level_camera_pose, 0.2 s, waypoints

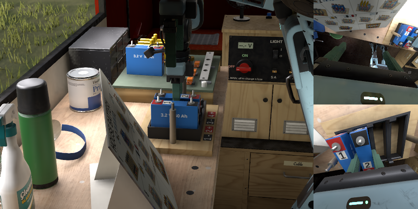R 51 560 1370, 0 100 0, 16 0 99, 36. L 34 324 1060, 0 100 0, 17 0 99, 110. Base. Camera 669, -1 39 92, 100 2 0
R513640592500600500516500599036 L508581515500600500517500599110 B500500500

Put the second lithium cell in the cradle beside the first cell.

R513639592500600500516500599000
